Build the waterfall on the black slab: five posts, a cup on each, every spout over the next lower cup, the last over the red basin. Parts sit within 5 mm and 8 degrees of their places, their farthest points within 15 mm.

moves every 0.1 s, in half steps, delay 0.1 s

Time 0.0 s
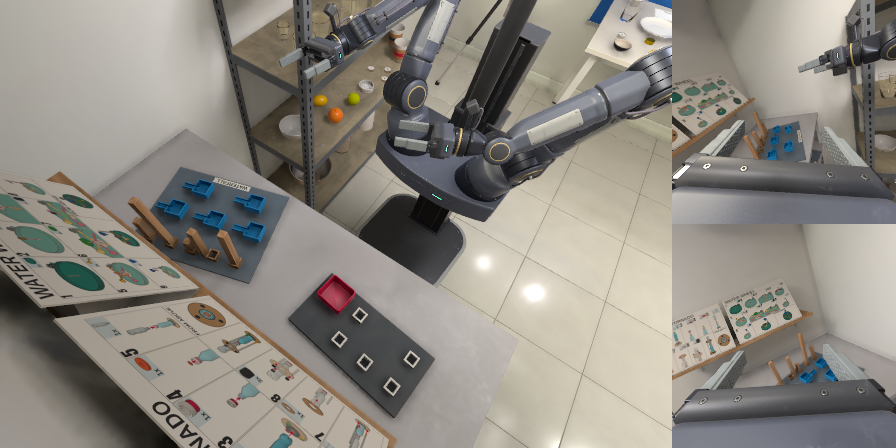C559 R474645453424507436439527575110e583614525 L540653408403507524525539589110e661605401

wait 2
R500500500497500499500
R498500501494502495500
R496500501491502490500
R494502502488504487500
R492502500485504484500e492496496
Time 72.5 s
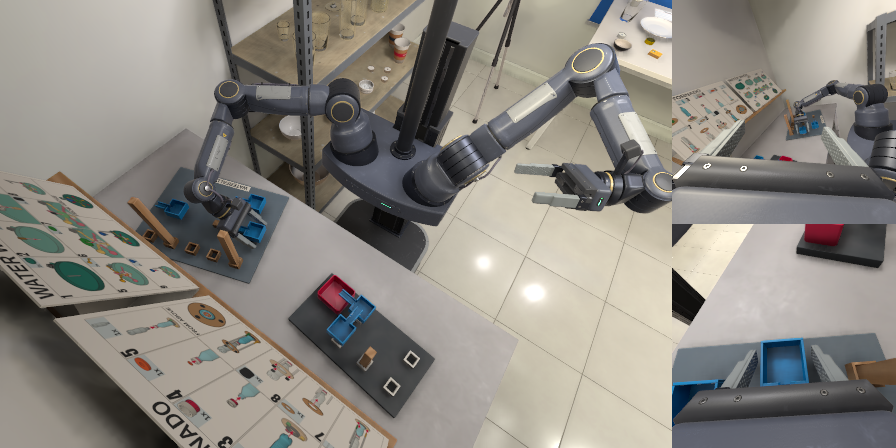C559 R446748385563575481472500404076e425686471 L597636358401507512514539591110e648621428

R503498501
hold
R503498501500500500460
R501498502500500500460
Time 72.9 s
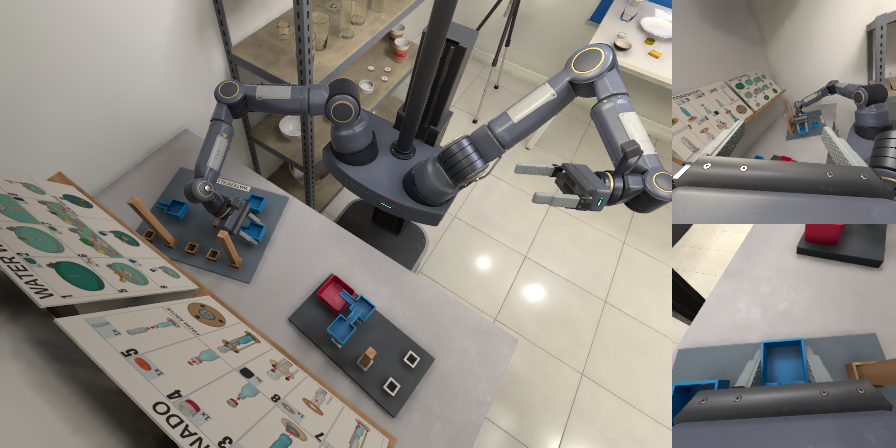C559 R446748385563575481472500404052e425686471 L597636358401507512514539591110e648621428

R501498502500500500490
R500490500500500500490
R500476500500500500490
R506464500
R515462502501502502500
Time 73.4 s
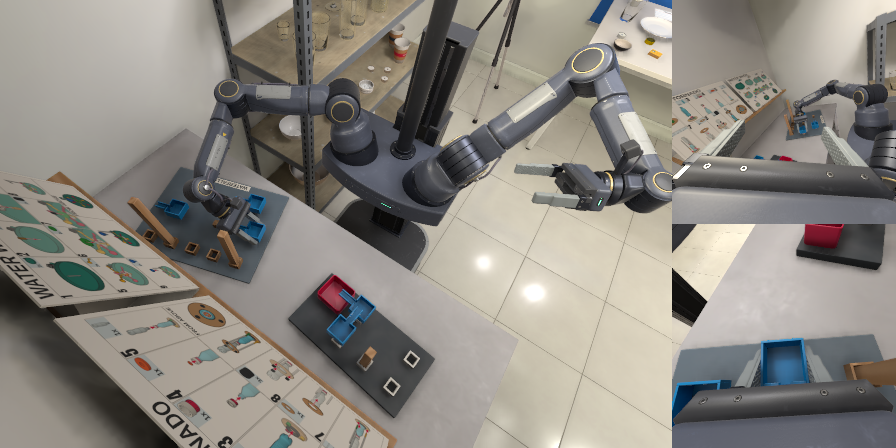C559 R446746385563575481472500404052e425684471 L597636358401507512514539591110e648621428

R533458498500504500500
R553450490498508501500
R570446476500510500500
R579444463500512500500
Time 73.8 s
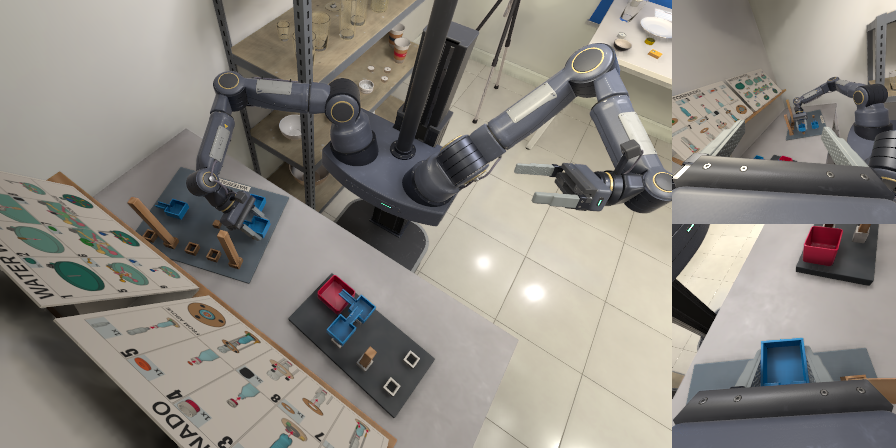C559 R452737384562576479469500405052e425679473 L597636358401507512514539591110e648621428

R578448453499512498500
R577448443499512498500
R570452436500512500500
R570456430498512501500
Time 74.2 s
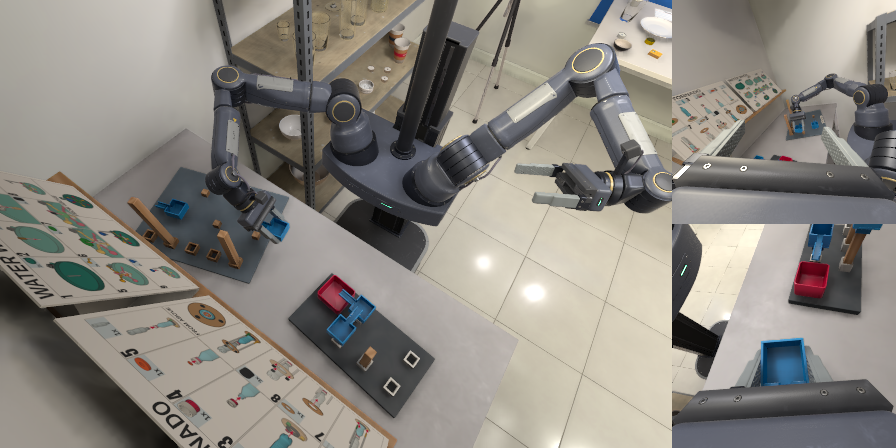C559 R469726375560576474461500408052e426671467 L597636358401507512514539591110e648621428

R565460426498514501500e517464432
R561460420499514498500
R554462418500514500500
R551466413498514501500
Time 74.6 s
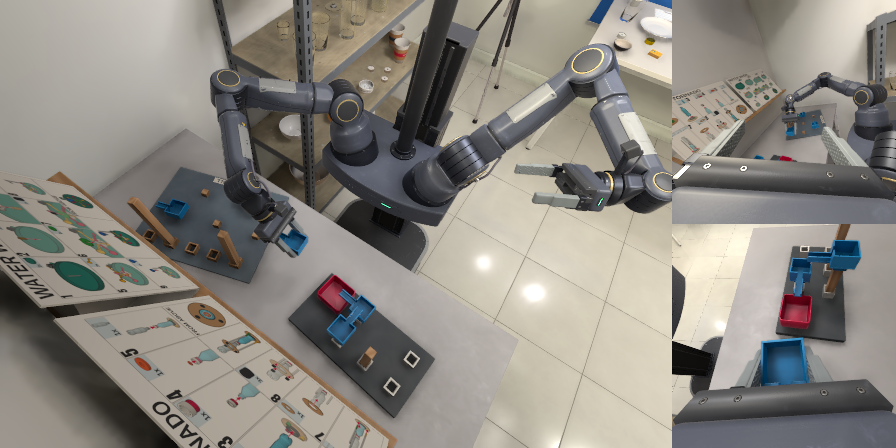C559 R482717359558576469452500412052e429664452 L597636358401507512514539591110e648621428

R546470411498514501500
R543470407498514501500
R536474407500512500500
R531476403500512500500
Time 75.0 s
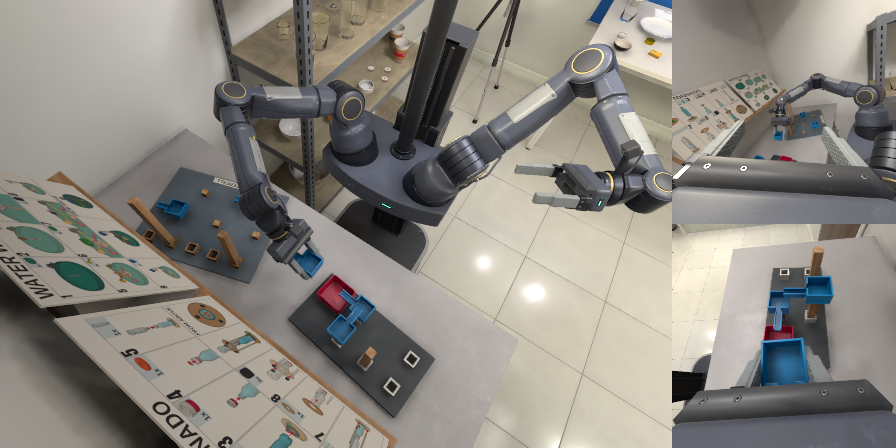C559 R493711339554576463444500417052e436660435 L597636358401507512514539591110e648621428

R526480402498512501500
R517484407498512501500
R510490424498510501500
R506494446498506501500
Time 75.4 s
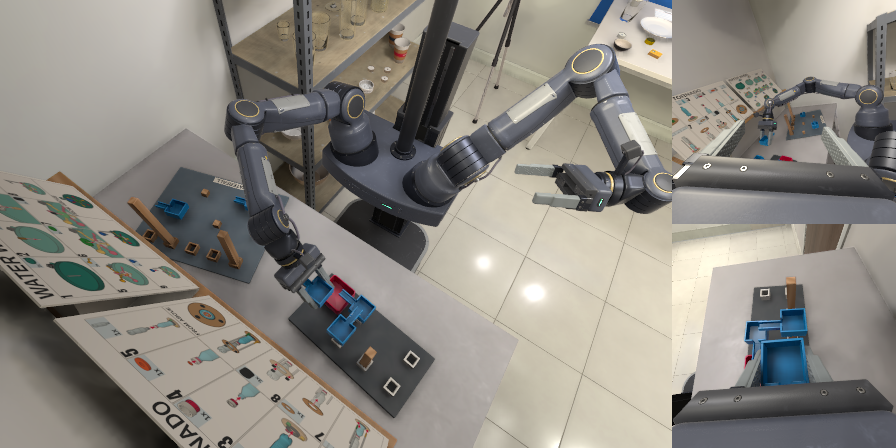C559 R498707319551576459437500422052e446661418 L597636358401507512514539591110e648621428

R504496472
R501498489
hold
hold
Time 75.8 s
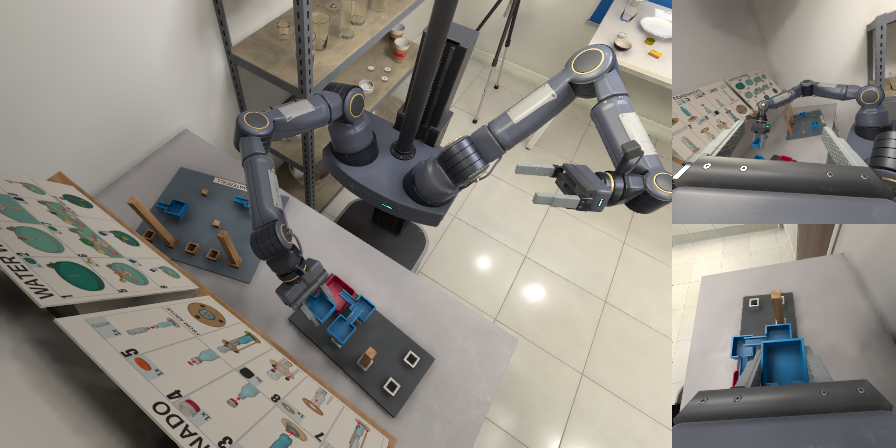C559 R499706311550576457435500424052e452662412 L597636358401507512514539591110e648621429

hold
hold
R497498505
hold
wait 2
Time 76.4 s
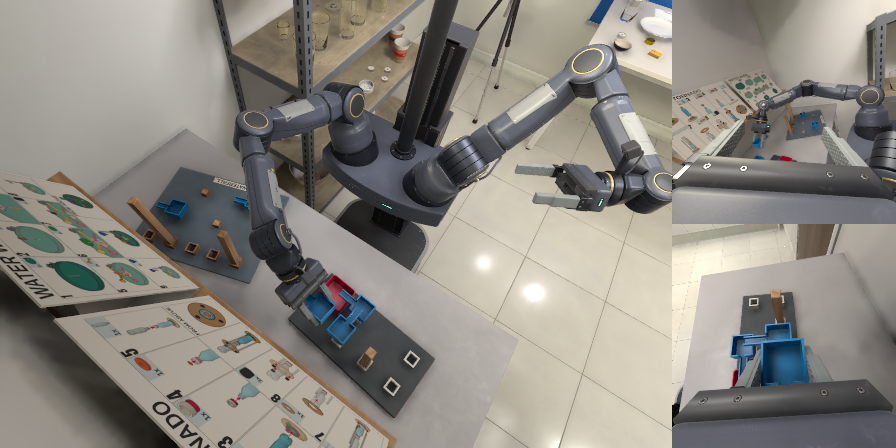C559 R499706311550576457435500424052e451662412 L597636358401507512514539591110e648621428

B500501500
B501509500
B501523500
B502538500
B503550500
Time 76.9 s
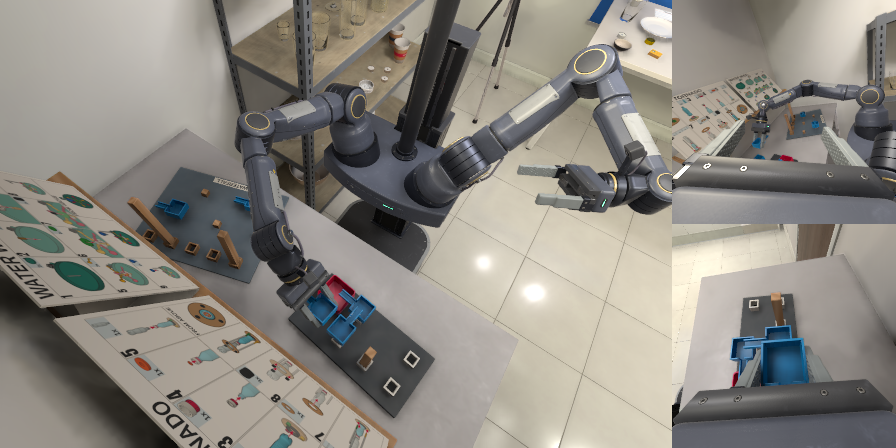C559 R501706309550575457435500424052e454662410 L599636357401507512514539591110e651621426

B504555499
B504556499
B503551500
B502541500
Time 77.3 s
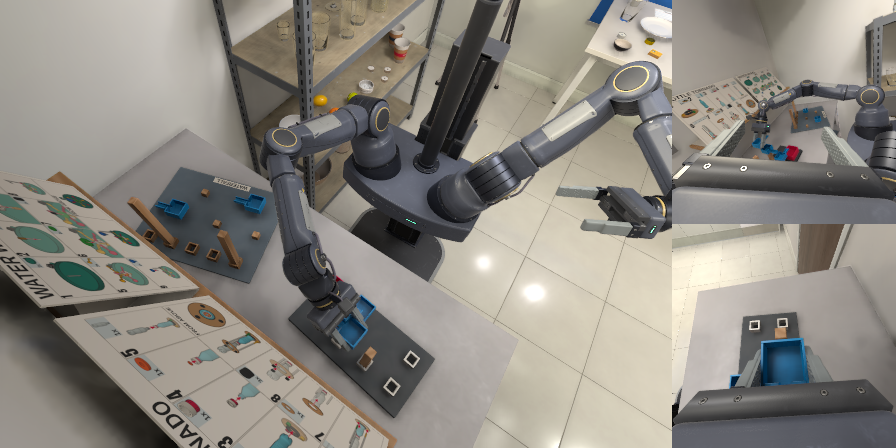C559 R520706295550576457435500424052e472662397 L618636342401507513514539591110e669621413

B502525500
hold
hold
hold
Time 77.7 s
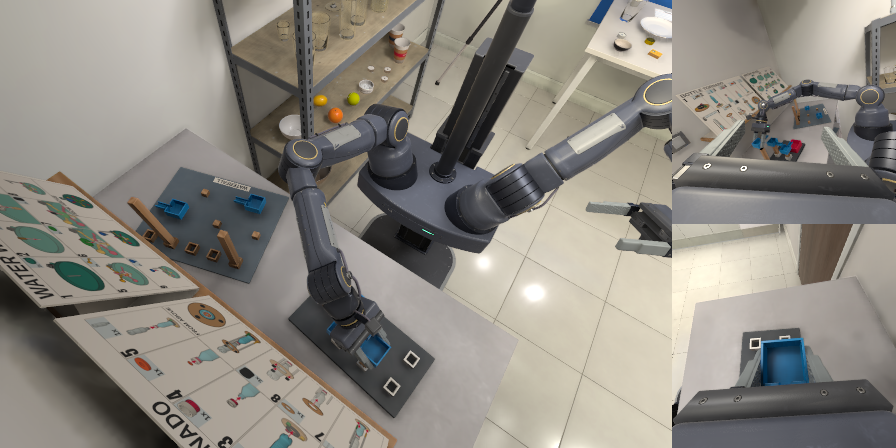C559 R530706288549576457435500424052e481662390 L628636335401507513514539591110e678621406

hold
hold
hold
hold
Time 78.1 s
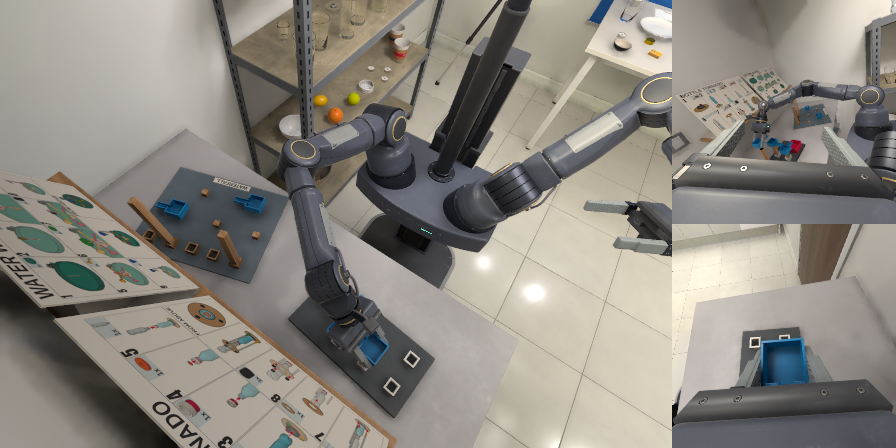C559 R529706288550576457435500424052e481662390 L627636335401507513514539591110e678621406

R501506504
R501514504
R501518504
R501516504
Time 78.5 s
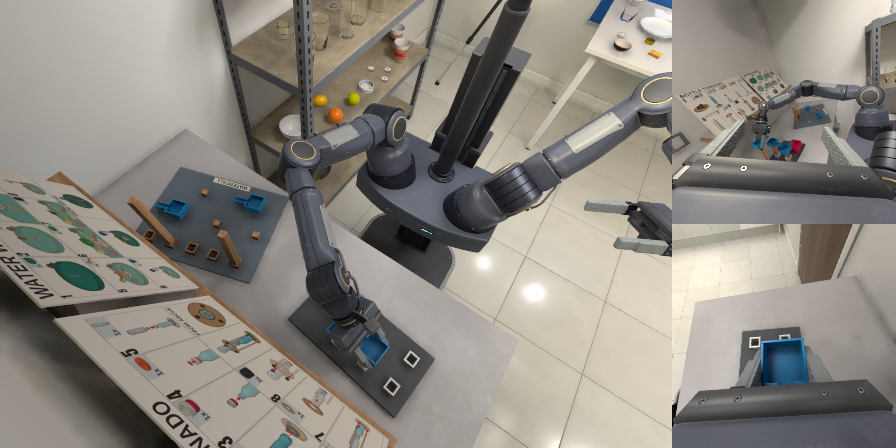C559 R529708288550576457435500424052e481663390 L627636335401507513514539591110e678621405

R501516504
R501516502
R499518503
R499522503
